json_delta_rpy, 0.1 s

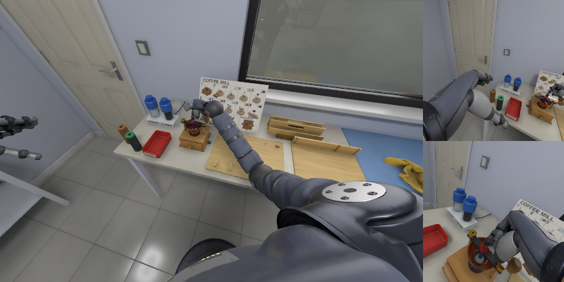R 705 -185 203, 38 26 -89, 92 -21 33, 0, tips 21 44 81, 17 48 125, 6 44 75, -10 40 67, -22 39 60. L 539 297 402, 29 -70 -65, -95 -12 -28, 96, tips 15 12 123, 21 -106 124, 4 -106 125, -13 -107 122, -28 -104 102. Base. Head -24 49. Camera 119 -31 674, 60 -27 -75, -41 -91 0

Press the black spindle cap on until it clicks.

{}
